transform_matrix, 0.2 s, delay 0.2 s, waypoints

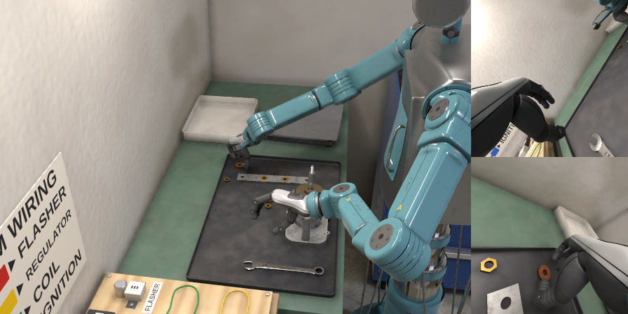R 592 -241 13, 0 0 -100, 68 -73 0, 27, tips 16 18 107, 16 76 107, 6 44 74. L 438 210 155, 55 7 -83, -81 27 -51, 48, tips 15 -15 124, 24 -78 126, 7 -78 125. Base. Camera 291 1300 1089, 17 -82 -56, -98 -18 -3
right matrix: 0.731 0.682 0.000 0.592 0.682 -0.731 -0.003 -0.241 -0.002 0.002 -1.000 0.013; gripper: 0.027; thumb: 0.016 0.018 0.107; index: 0.016 0.076 0.107; middle: 0.006 0.044 0.074
left matrix: -0.191 -0.814 0.549 0.438 -0.959 0.275 0.073 0.210 -0.210 -0.512 -0.833 0.155; gripper: 0.048; thumb: 0.015 -0.015 0.124; index: 0.024 -0.078 0.126; middle: 0.007 -0.078 0.125
base: 0.000 0.000 0.000

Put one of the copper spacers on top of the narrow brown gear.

right matrix: 0.731 0.682 0.004 0.591 0.682 -0.731 0.001 -0.240 0.004 0.002 -1.000 -0.003; gripper: 0.009; thumb: 0.018 0.030 0.107; index: 0.017 0.063 0.108
left matrix: -0.222 -0.888 0.402 0.438 -0.962 0.267 0.058 0.210 -0.159 -0.374 -0.914 0.155; gripper: 0.049; index: 0.024 -0.079 0.126
